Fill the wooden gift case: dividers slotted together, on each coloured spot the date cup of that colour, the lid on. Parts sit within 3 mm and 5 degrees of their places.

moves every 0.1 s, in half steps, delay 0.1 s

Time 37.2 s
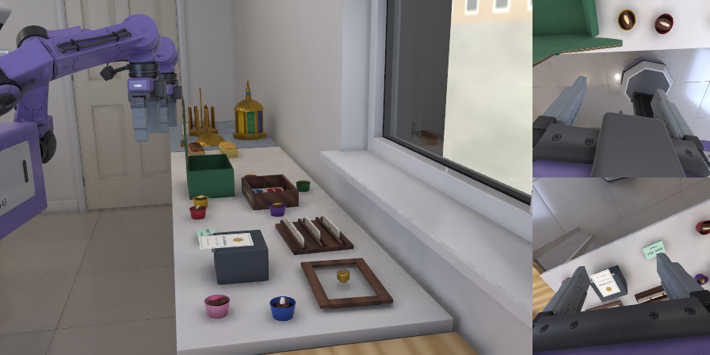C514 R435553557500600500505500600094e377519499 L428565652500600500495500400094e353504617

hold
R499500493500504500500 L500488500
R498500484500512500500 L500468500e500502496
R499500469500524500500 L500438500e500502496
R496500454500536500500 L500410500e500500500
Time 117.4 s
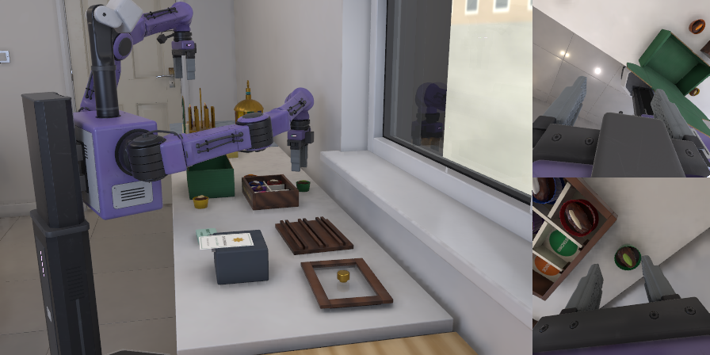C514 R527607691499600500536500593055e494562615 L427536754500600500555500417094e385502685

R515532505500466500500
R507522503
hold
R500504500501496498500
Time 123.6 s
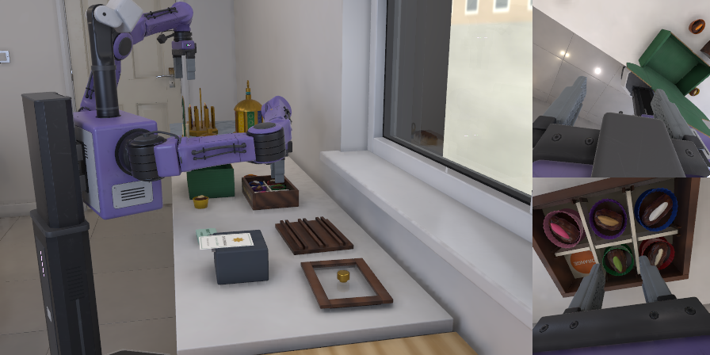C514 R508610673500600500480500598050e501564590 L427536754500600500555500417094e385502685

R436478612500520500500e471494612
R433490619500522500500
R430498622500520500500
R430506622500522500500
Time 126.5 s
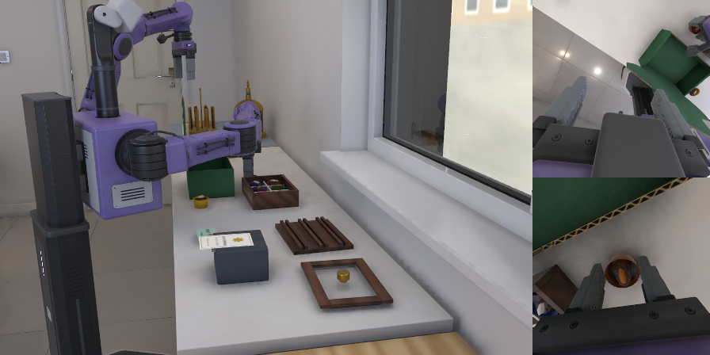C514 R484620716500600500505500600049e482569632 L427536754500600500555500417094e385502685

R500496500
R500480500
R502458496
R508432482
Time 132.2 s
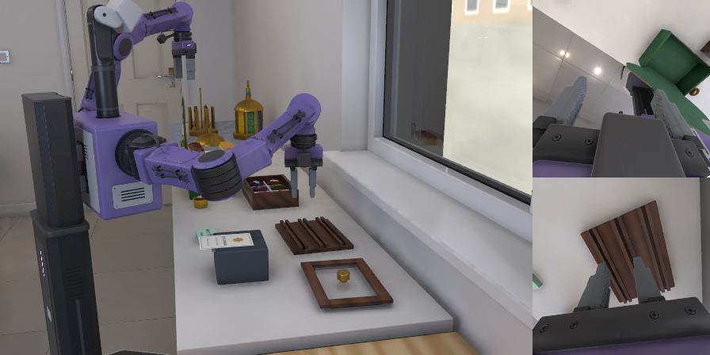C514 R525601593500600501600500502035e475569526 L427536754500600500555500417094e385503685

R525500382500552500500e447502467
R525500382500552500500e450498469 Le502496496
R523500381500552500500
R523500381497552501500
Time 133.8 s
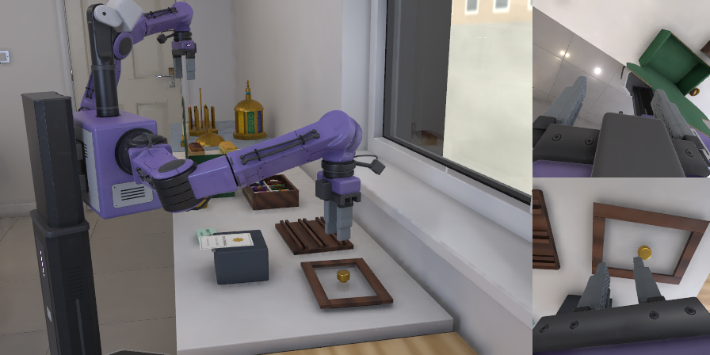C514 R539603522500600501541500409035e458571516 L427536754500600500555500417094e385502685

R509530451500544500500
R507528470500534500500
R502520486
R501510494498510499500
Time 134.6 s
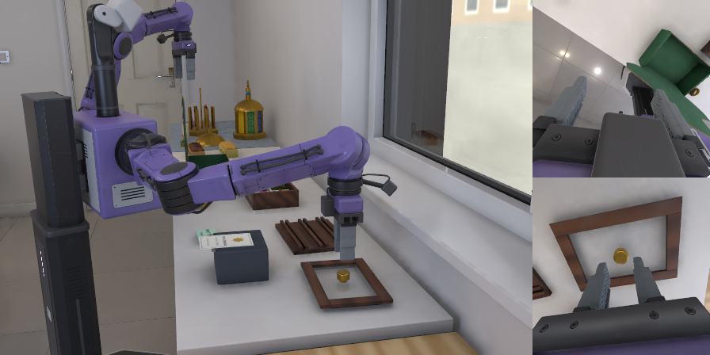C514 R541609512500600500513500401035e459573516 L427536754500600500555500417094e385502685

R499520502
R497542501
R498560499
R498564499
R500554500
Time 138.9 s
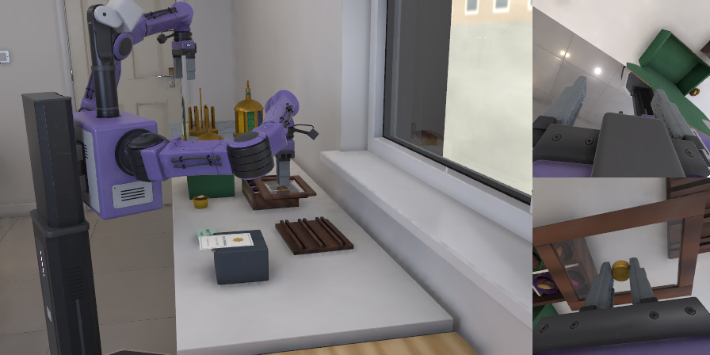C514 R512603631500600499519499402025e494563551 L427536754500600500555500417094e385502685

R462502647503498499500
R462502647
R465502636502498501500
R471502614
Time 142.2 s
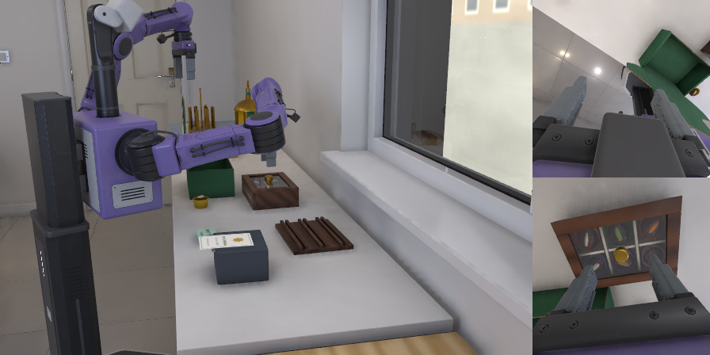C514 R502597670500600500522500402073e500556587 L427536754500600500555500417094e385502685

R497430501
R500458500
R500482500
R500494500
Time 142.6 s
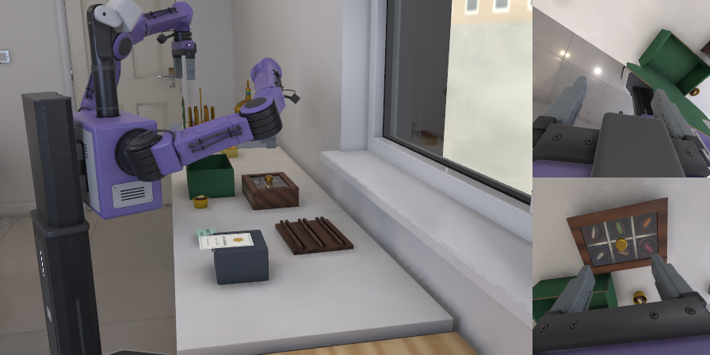C514 R502582670500600500521500402080e498549589 L427536754500600500555500417094e385502685

hold
hold
hold
hold
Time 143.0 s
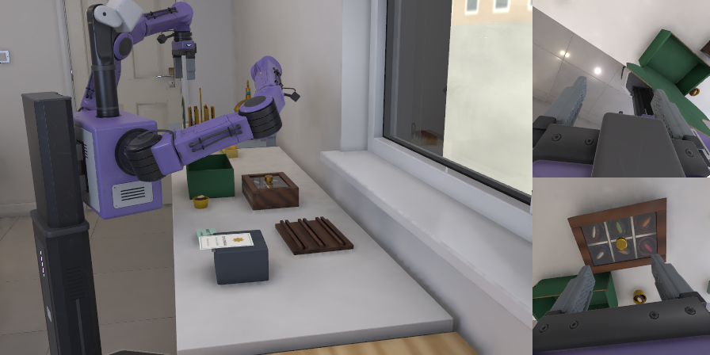C514 R502581670500600500521500402080e498548589 L427536754500600500555500417094e385502685

hold
hold
hold
hold
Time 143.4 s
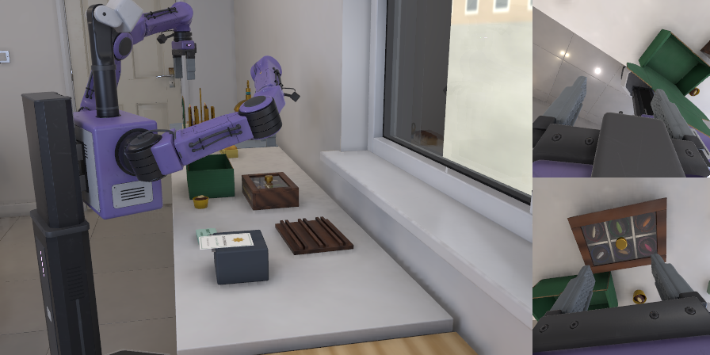C514 R502581670500600500521500402080e498548589 L427536754500600500555500417094e385502685

done
